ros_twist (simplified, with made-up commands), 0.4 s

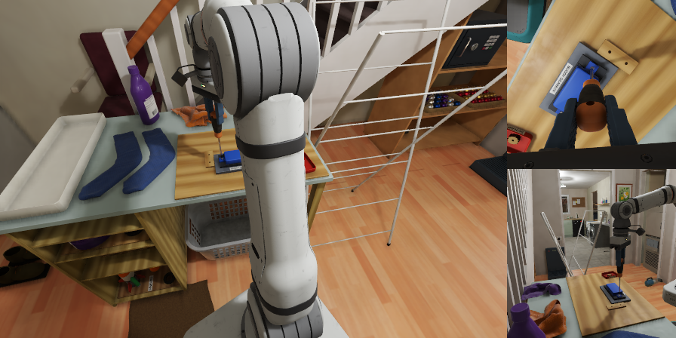R 550 -113 201, -1 -1 -100, 95 32 -1, 27. Camera -8 106 567, 60 -38 -70, -53 -85 0

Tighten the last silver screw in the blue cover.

twist: {linear: {x: -0.001, y: -0.005, z: 0.000}, angular: {x: 0.04, y: 0.01, z: 1.97}}
gripper: {position: 0.018}
